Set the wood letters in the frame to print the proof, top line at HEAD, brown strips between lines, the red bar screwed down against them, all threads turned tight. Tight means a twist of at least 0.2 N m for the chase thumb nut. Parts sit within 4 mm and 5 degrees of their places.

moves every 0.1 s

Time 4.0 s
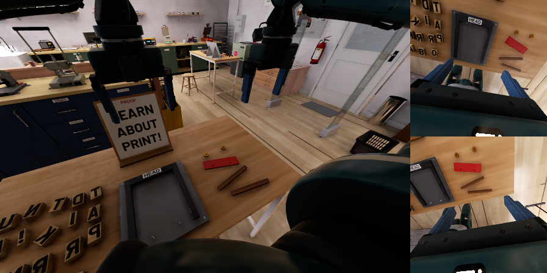C540 R541539342500600501589500546110e600497298 L466538317500600500589500546110e416496261 E473540

hold
hold
hold
hold
hold
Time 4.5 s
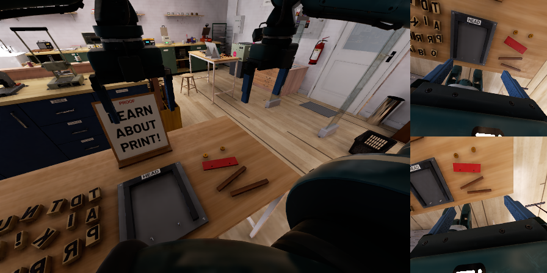C540 R541539342500600501589499546110e601497298 L466538317500600500589500546110e417497262 E473540

E501500
E515500
E542501
E572501
E590501
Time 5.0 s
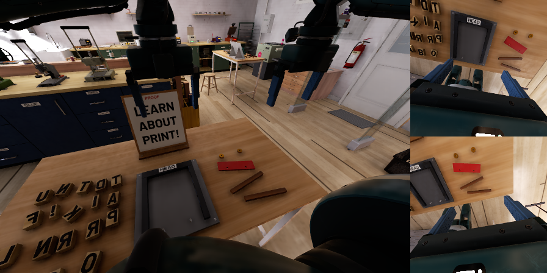C540 R564538332500600501596499528110e613497277 L484538322500600500596500527110e425496278 E484540

E587501
E563501
hold
hold
hold
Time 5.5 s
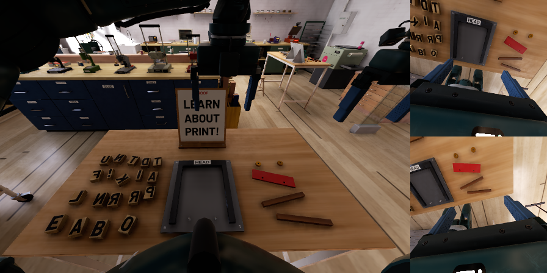C540 R590538312501600501600499501110e623497246 L511538323500600500600500500110e442496297 E500540

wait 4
R501500500
R503501500500502500500
R507504499500505500500
R511506498501508500500
R514508497501510500500e505505491
